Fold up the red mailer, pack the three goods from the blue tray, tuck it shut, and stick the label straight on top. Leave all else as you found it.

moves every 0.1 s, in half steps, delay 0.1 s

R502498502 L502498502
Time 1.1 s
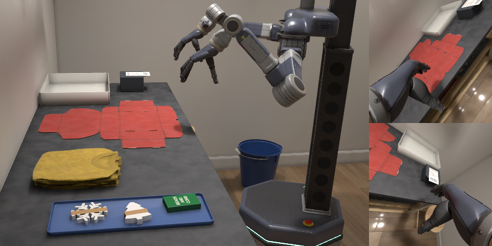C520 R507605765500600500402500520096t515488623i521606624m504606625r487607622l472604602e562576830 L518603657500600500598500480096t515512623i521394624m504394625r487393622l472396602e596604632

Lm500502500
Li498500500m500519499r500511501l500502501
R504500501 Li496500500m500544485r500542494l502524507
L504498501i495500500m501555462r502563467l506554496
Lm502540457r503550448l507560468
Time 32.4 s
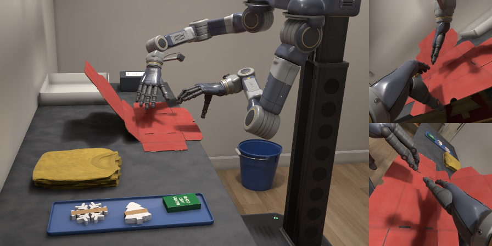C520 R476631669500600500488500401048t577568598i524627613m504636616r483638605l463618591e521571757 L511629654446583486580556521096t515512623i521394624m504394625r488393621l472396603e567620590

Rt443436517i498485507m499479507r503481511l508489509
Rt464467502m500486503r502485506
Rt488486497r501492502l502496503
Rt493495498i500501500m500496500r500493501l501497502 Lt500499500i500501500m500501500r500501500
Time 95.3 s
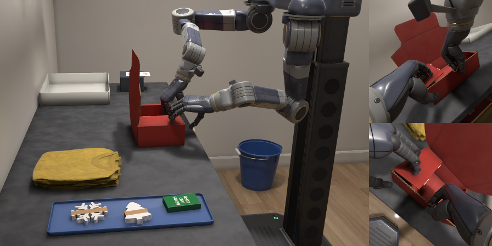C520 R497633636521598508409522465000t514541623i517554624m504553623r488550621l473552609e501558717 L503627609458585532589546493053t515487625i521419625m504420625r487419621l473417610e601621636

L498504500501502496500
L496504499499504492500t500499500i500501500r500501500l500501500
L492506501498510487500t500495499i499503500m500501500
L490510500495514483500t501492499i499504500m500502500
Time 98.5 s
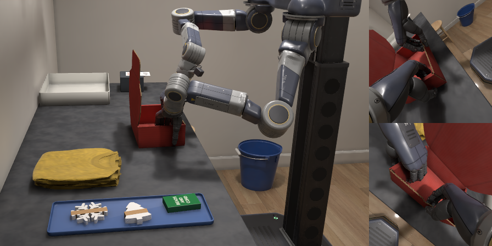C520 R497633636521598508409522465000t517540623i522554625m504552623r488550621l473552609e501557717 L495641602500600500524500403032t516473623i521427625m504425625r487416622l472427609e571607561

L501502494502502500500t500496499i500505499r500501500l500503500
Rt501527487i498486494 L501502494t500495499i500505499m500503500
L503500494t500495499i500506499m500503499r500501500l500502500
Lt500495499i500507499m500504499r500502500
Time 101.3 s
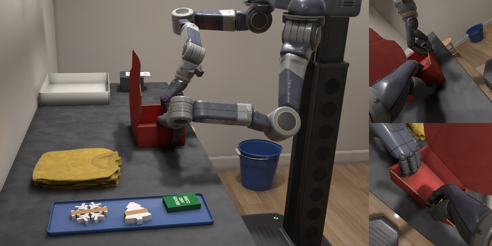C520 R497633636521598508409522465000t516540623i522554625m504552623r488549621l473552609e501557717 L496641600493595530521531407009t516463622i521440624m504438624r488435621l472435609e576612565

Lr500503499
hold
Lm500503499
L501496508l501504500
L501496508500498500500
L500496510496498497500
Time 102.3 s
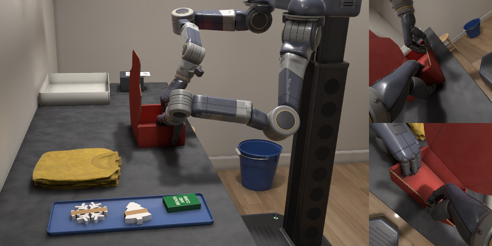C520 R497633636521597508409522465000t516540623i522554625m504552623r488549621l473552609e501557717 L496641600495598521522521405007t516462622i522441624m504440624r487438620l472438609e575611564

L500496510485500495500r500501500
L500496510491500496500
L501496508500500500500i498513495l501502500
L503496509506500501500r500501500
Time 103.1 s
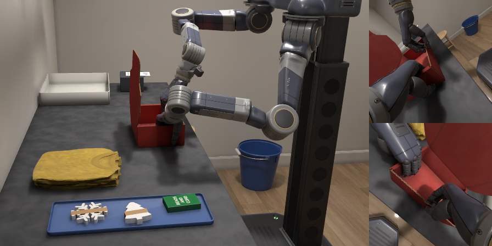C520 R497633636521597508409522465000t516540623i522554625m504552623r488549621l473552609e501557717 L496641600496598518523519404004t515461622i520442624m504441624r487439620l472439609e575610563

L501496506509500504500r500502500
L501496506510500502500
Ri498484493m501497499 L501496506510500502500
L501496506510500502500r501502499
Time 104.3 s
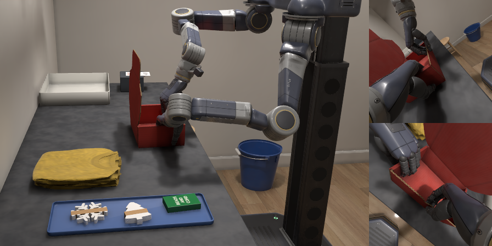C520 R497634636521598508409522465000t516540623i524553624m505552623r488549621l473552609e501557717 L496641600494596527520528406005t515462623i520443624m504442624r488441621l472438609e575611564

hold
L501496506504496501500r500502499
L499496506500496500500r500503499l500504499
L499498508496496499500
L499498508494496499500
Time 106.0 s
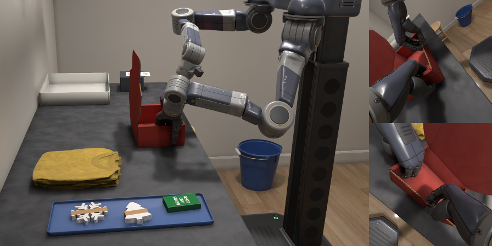C520 R497634636521598508409522465000t516540623i524553624m505552623r488549621l473552609e501558717 L496642600500600500522500403004t516461623i521442624m504441625r487442621l472441608e571608561

Lt500500499i499500500m500499500r500499500
L501500504t500501500i500498500m500498500r500498500l500498500
L501498504t500499499i500499500m500499500r500499500l500499500
Lt500499499i500498500m500498500r500498500l500497500
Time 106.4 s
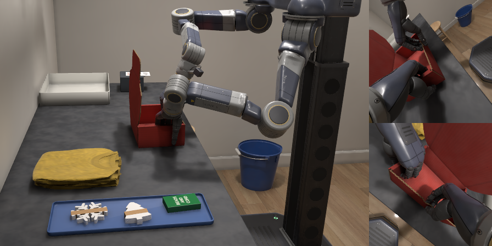C520 R497634636521598508409522465000t516540623i524553624m505552623r488549621l473552609e501558717 L496641601500600500522500403009t515465623i521441624m504440624r487440621l472440608e571608561

Lt500501499i500497500m500497500r500497500l500496500e497494493
Li500498500m500498500
L500496500r500498500
Ri495483492 Lt500505501i500497501m500497501r500496501l500495500
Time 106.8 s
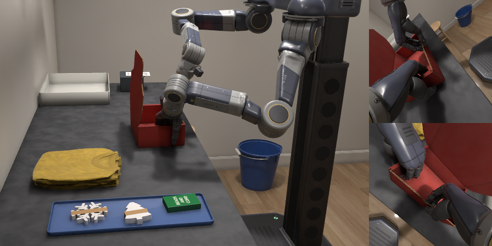C520 R497634636521598508409522465000t516540623i524553624m505552623r488549621l473552609e501558717 L495641601500600500522500403014t515466623i521439624m504437624r487438621l472436608e571607561

L502498500t500506502m500498501r500497501l500496501
L498470500t500508502i500494501m500495501r500495501l500494501
L492424497t500502501i500498500m500499500r500499500l500499500
L486410489t500503500i500496500m500496500r500497500l500497500
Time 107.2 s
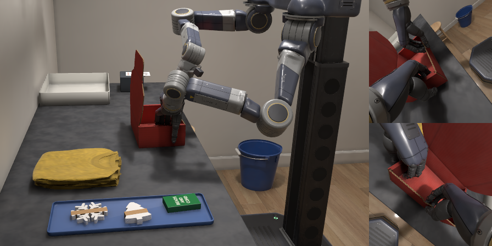C520 R497634636521598508409522465000t517540623i525553624m505552623r488549621l473552609e501558717 L494633601500600500522500403025t515473625i521434625m504433625r487433622l472431609e568604559

L482424476
Rt502528486i494482491 L485458473m500498500
L494494479
L500512488
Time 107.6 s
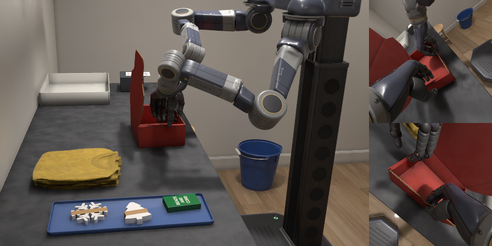C520 R497634636521598508409522465000t517540623i523553624m505552623r488549621l473552609e501558717 L491623596500600500522500402029t515475624i521431625m504431625r487431622l472429609e564599556

L503512496
L502508500
hold
hold
L502508498
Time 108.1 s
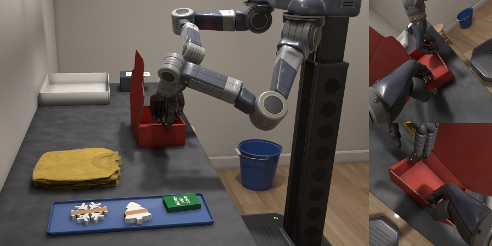C520 R497634636521598508409522465000t517540623i523554624m505552623r488549621l473552609e501558717 L491625595500600501522501403029t515475624i521431625m504432625r487431622l472429609e564599556

L503512496
L503520496m501498502e504500499
L503528494
L503530492
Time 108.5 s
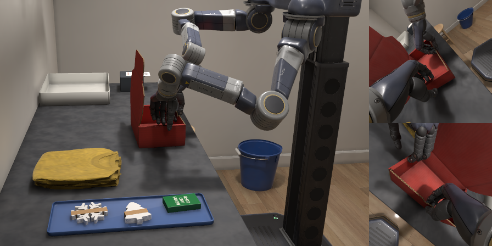C520 R497634636521598508409522465000t517540623i523554624m505552623r488549621l473552609e501558717 L491625596499600501522502402029t515475624i521431625m504432623r487431622l472429609e565599556

L503530492
Lm500497505
hold
hold
Lm499496506
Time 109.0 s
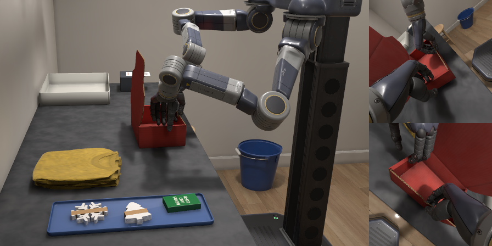C520 R497634636521598507409522465000t517540623i523554624m505552623r488549621l473552609e501558717 L491626596498600502522503402028t515475624i521431625m505434622r487431622l472429609e565600556

Lm499495506
L504516491m499494507
R504506503 L506504489m499493507
R506504503 L508480487m499493507
R500500500503500496500 L509458485496496497500
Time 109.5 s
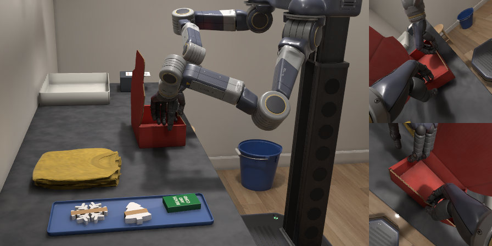C520 R498634635521597508409522465000t517540623i523554624m505552623r488549621l473552609e501558717 L492625595499600502522502402029t515475624i521431625m504431626r487431622l472429609e565599556

R475500493503502496500 L484452475498488500500m500500499
R447498489500504498500 L458462460498478500500m500504496
R428498485500504500500e499500486 L444472451498472500500e472462487
R428500483500504500500t501521491i497485493m500497499e500498480 L444478451500470500500t500502500i500498500m501501498r500498500l500498500e475466490
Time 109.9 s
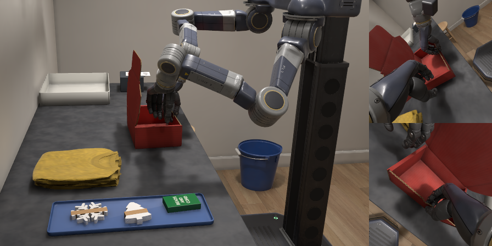C520 R492633634523597509409524466000t517540623i523554624m505552624r488550621l473552609e501558716 L488616588500600500531500405031t515475624i521431625m503428628r487431622l472429609e562595553

R457498490t500507497i499495498m500499499r500499500 L468486462500470500500e495486493
R488498498t500499500i500501500m500501500r500501500l500501500 L498494475500472500500t500504500i500497500m500497499r500496500l500497500e515504495
R502500502t500498500i501502500m500502500r500502500l500503500 L511496482500472502500
Rt500501500i500501500m500501500r500501500l500501500 L513498482500472502500t500503500i500497500m500497500r500496500l500497500
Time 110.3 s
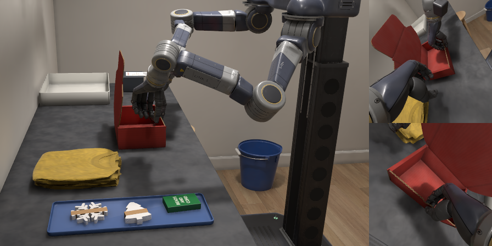C520 R481633631523597508408525468000t517539623i523555625m505553624r488550622l473552609e501558713 L480613579501600501552500414034t515477624i521429625m504429626r487429622l472426609e561591551

Rt500499500i500501500m500502500r500502500l500502500 L511498482500472500500t500502500m500498500l500497500
Rt500496500i500504500m500505500r500506500l500505500 L510498479498472500500t500504500i500496500m500497500r500497500l500496500
Rt499493500i500507500m500507501r500507499l500511500 L512498476498466500500t500504500i500496500m500496500r500497500l500496500
Ri499506500m500506501r500508500l500506500 L515498472500462500500r500497500
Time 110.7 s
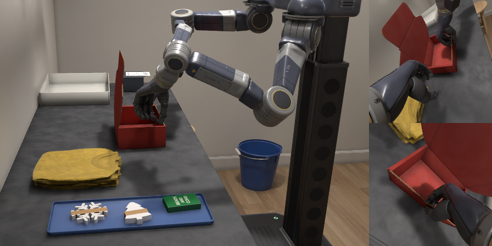C520 R481634631523597508408524468007t517536623i523558625m505557624r488555621l473557609e501558713 L483613574500600500572500430042t515482624i521424625m504425625r487424622l472422609e569595550

Rt499495501i498505501m500506501r500509501l500507500 L515496472500460500500t500504500i500496500m500496500r500496500l500496500
Rt499496501i498503501r500507501l499505500 L515496472500460500500m500497500e529510497
R502488502m500503501 L519498471500466500500t500505500i500495500m500495500r500495500l500495500
R502476502i500502500m500502500r500503500l500503500 L524502470500474500500i500497500m500497500l500497500
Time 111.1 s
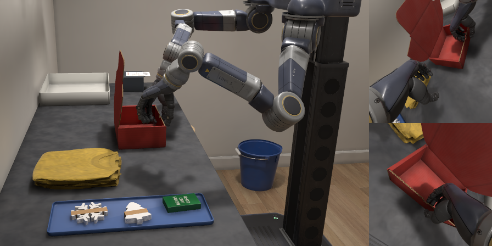C520 R481634631523597508408524468020t516529624i521564625m504564625r488564622l473566609e501558713 L486613568500600500588500452050t515485624i521420625m504421625r487420622l473418609e574598550

R502470502t500499500l500502500 L526504470498478500500t500506500i500495500m500495500r500494500l500496500
R502470502t500498500i500502500m500502500l500502500 L526504470498480500500t500503500i500497500m500497500r500497500
R502472502 L525504472500480500500t501506500i500495500m500494500r501495500l500495499
R502472502t500498500r500501500l500501500 L523504472500478500500t501503500m500497500l500497499
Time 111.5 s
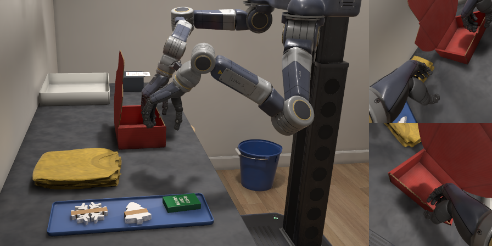C520 R481628631523597508408524468023t515528624i521566626m504566625r488567622l473569609e501555714 L491613561500600500595500469061t514491624i521415626m504415625r487414622l472412609e581601551

R501472504i500501500m500501500l500501500 L523504472500478500500t500506500i500494500m500494500r500494500l500496499
R501472508498500500500r500501500e498482510 L526502470500480500500t500504500i500496500m500497500r500497500
R500476533494500501500e504482537 L526502470498480500500t500506500i500495500m500494500r500495500l500496498
R500478559489502502500 L523504472498478500500m500496500l500497499
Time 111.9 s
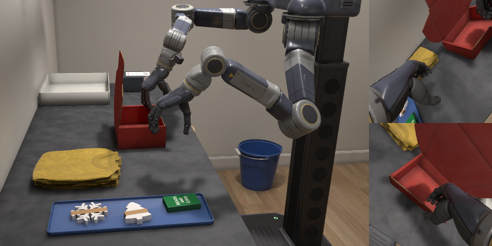C520 R481622632523597508408524468026t515526624i521568626m504567625r488568622l473570609e501552715 L496615554500600501599500485072t515497624i521409626m504410625r488409622l472407608e586604553

R498480577487502502500 L523502472500478500500t500506500i500495500m500494500r500494500l500495498
R497480587486502501500m500501500r500501500 L525502472500478500500i500496500
R498482589485502503500e539500609 L526504470500478500500t500505500i500495500m500495500r500495500l500496498
R498482589485502503500e548500604 L526504470500478500500t500504500i500496500m500496500r500496500
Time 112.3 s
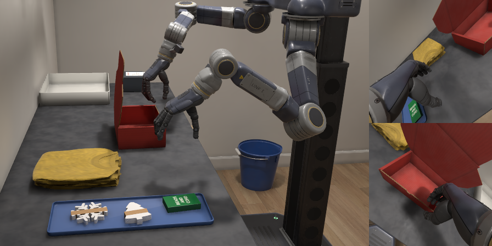C520 R480617649521598497407519467027t515526624i521568626m504568625r488569622l473570609e507551741 L502616546500600500600500505086t515504624i521403626m504403626r488402622l472402606e592607555

R498482591486502501500e559502600 L524504470500480500500t500504500i500495500m500495500r500495500l500496498
R498482593486502501500t500499500i500501500l500501500e570506600 L523504472498480500500t500504500m500496500r500496500
R498480601483502503500e588512601 L518510479498484500500i500498500m500497500l499497498
R498478611481504503500e603514596 L513518486500488500500i500499500
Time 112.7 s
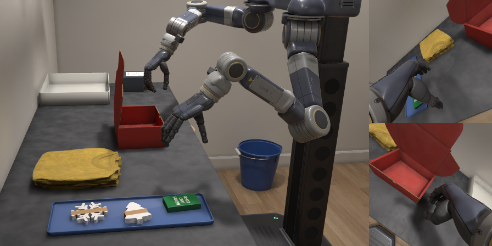C520 R480613667519597487407514467027t515526624i521568626m504568625r488569622l473570609e518552758 L506617539500600500598500519096t515508624i521397625m504398626r488397622l473399604e595609557

R496476623479504502500e620520589 L507528493t500501500e510508512
R495472629479504504500e629530574 L505532497
R497474630479504504500e625538553 L504534501
R497478621481502503500e608542534 L502530502
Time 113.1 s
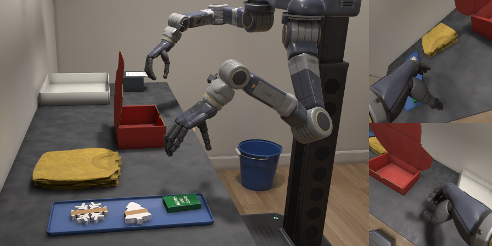C520 R479607696515594469405505468028t515525624i521569626m504568625r488569622l473571609e552559781 L508624537500600500597500524096t515510624i521397625m504397626r488396622l473401605e598612561

R498484591486500501500e569532514 L500522500
R498490555491500503500 L500516498
R500494524
R503498507500500500500
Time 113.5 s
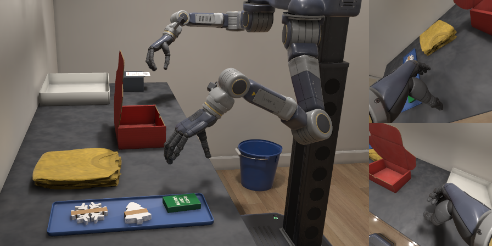C520 R478604713513591460405500469028t515525624i521569626m504568625r488569622l473571609e563564783 L508628537500600500597500524096t515510624i521397625m504397626r488396622l473401605e598613563

L502498500
hold
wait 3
L502498498
hold
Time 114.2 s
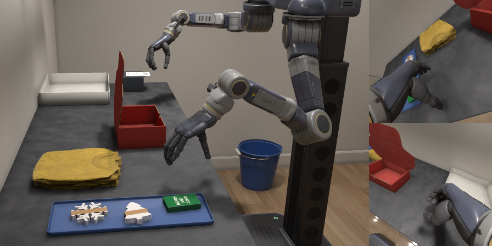C520 R478604713513591460405500469028t515525624i521569626m504568625r488569622l473571609e563564783 L508628537500600500597500524096t515510624i521397625m504397626r488396622l473401605e598613563

hold
L502500500
hold
B502504500
B506515501
B511529503
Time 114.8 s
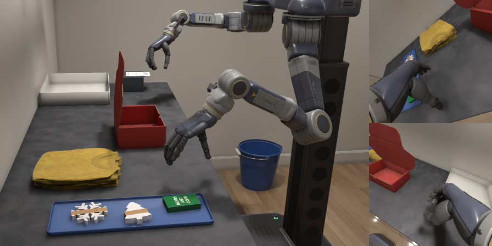C520 R478604713513591460405500469028t515525624i521569626m504568625r488569622l473571609e563564782 L508628537500600500597500524096t515510624i521397625m504397626r488396622l473401605e598613562

B516541504
B519548504
B520549504
B517543504
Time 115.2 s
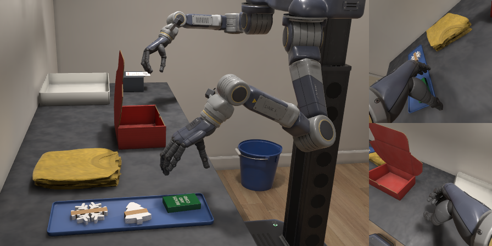C520 R473604690513591460405500468028t515525624i521569626m504568625r488569622l473571609e556564758 L505629515500600500597500525096t515510624i521397625m504397626r488396622l473401605e595613539

B513532503
B507518502
hold
hold
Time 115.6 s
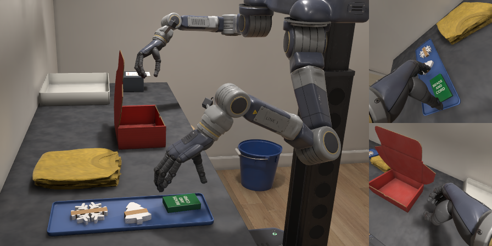C520 R470604675514591461406500467028t515525624i521569626m504568625r488569622l473571609e554564748 L504629500500600501597500526096t515510624i521397625m504397626r488396622l473401605e594613529

hold
hold
hold
hold
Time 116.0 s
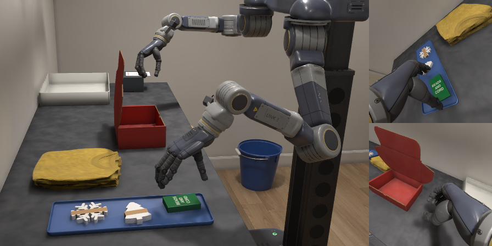C520 R471604678514591460406500467028t515525624i521569626m504568625r488569622l473571609e554564749 L504628503500600500597500526096t515510624i521397625m504397626r488396622l473401605e594613529

hold
hold
hold
hold
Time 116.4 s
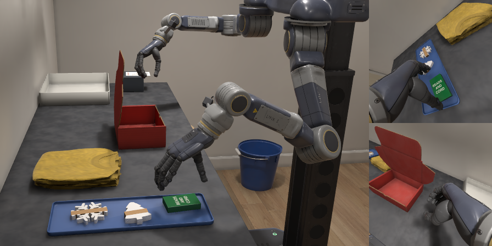C520 R470604677514591460406500467028t515525624i521569626m504568625r488569622l473571609e554564748 L504628502500600500597500526096t515510624i521397625m504397626r488396622l473401605e594613529

L502508498
L502520498500498500500r500501500l500498499
L502536498t500495502i500502501m500501500
L502548498500496500500t500498501
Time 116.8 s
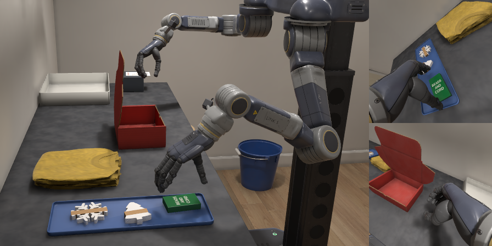C520 R470604677514591460406500467028t515525624i521569626m504568625r488569622l473571609e554564748 L504630502500600500596500527096t515510624i521397625m504397626r488397622l473400605e594614530

L500546498t500495501i500503501
L500536498t500501500i500499500m500501500
L502522500t500497501
L502512500t500492502i500501500m500502500
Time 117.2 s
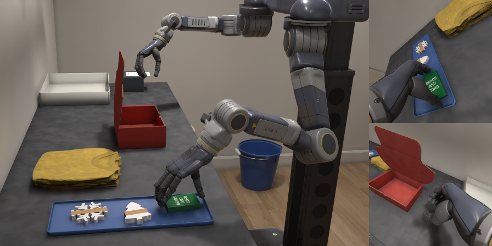C520 R470604677514591460406500467028t515525624i521569626m504568625r488569622l473571609e554564748 L504640501500600500596500528093t515506625i521400626m504397626r488397622l473399604e595617536

L502506500t500488502i500504501m500503500
Lr500504500l499502501
Lt500508498i500496499m500499500r500500499l499499500
Lt500508498i500494498m500503500r500502500l500503501
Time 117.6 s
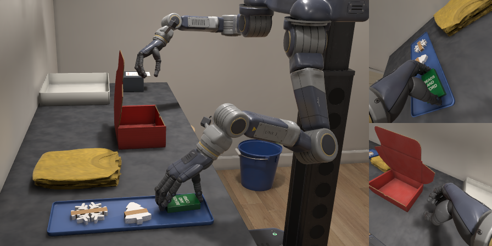C520 R470604677514591460406500467028t515525624i521569626m504568625r488569622l473571609e554564748 L504642501500600500596500528085t515501626i521401626m504400626r488399622l472401605e595618537

Lm500504500r500504500l500504502
Ll500501501
Lt500501500m500505500r500504500l500502501
Li500497499r500504500l500504502
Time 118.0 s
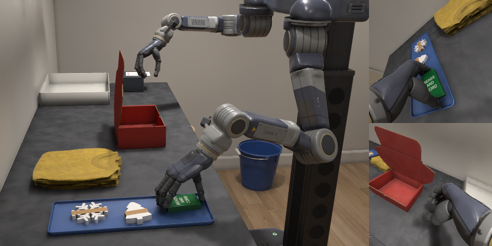C520 R470604677514591460406500467028t515525624i521569626m504568625r488569622l473571609e554564748 L504642501500600500596500528092t515508624i521399626m504404626r488403622l472403606e595618537

Lm500505500r500504500l500505502
Lm500505500r500504500l500505502
Lm500500499r500504500
Lt500495501i500501500r500499500l500497499
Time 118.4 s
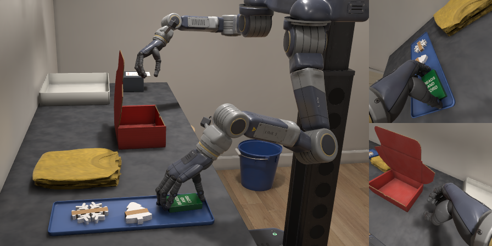C520 R470604677514591460406500467028t515525624i521569626m504568625r488569622l473571609e554564748 L504642501500600500596500528090t515508624i521398625m504409626r488408622l473409609e595618537

Lt500489502i500503501m500501500
Lt500486502i500505501m500503500
L502500500t500490502m500505500r500501500
Lt499492501m500508500r500504500
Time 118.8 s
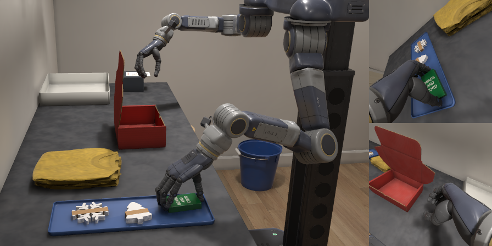C520 R470604677514591460406500467028t515525624i521569626m504568625r488569622l473571609e554564748 L504642501500600500596500528083t516502625i521402627m504406625r488406622l473406608e595618537

Lt499492501i500501500l500501500
Li500501501m501508500
Lr500504500
Lt498492501
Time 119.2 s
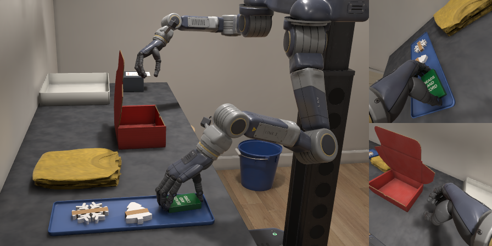C520 R470604677514591460406500467028t515525624i521569626m504568625r488569622l473571609e554564748 L504642501500600500596500528082t516502625i521404627m504407625r487407622l473407608e595618537

L502498500t498491501i500502500
L502492500
L502482500
L502458500
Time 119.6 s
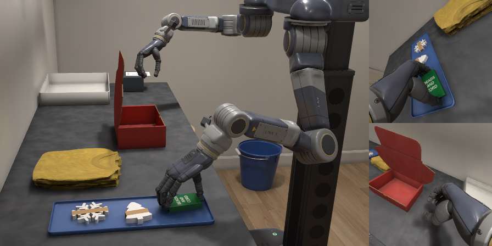C520 R470604677514591460406500467028t515525624i521569626m504568625r488569622l473571609e554564748 L504641501500600500596500528081t515503625i521405627m504407625r487408621l473407607e595618536

L502434500e495476460
L501416504e491468450
L497412516e482468452
L490428545500502500500e477478468
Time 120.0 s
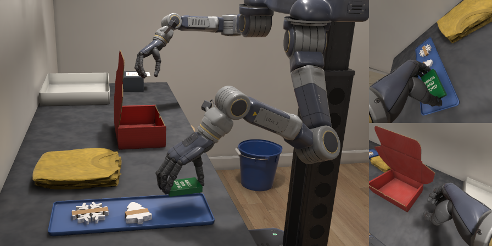C520 R470604677514591460406500467028t515525624i521569626m504568625r488569622l473571609e554564748 L504628502500600500596500528081t515503625i521405627m504407625r487408621l473407607e594613530

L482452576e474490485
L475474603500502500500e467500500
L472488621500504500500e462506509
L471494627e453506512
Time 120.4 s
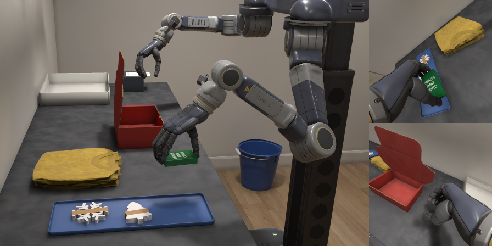C520 R470604677514591460406500467028t515525624i521569626m504568625r488569622l473571609e554564748 L500617517500600500596500527081t515503625i521405627m504407625r487408621l473407607e588611526

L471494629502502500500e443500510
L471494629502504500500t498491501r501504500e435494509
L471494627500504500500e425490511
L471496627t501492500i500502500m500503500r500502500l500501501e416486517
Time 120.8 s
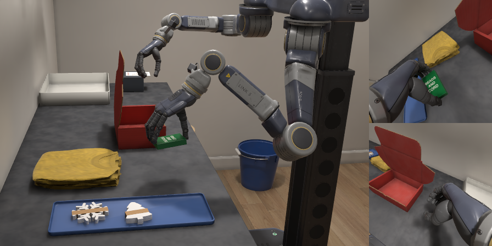C520 R470604677514591460406500467028t515525624i521569626m504568625r488569622l473571609e554564748 L492615550500600500597500524072t514496626i521405627m504413625r488411621l473407607e571611529

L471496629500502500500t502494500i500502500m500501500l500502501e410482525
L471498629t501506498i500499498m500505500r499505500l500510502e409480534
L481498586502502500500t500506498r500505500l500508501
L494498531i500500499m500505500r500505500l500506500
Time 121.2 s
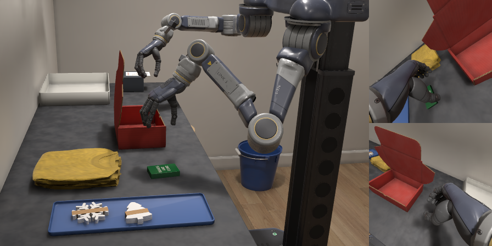C520 R470604677514591460406500467028t515525624i521569626m504568625r488569622l473571609e554564748 L485615577500600499597500523067t515494625i521407626m504417625r487414621l473414609e553607535

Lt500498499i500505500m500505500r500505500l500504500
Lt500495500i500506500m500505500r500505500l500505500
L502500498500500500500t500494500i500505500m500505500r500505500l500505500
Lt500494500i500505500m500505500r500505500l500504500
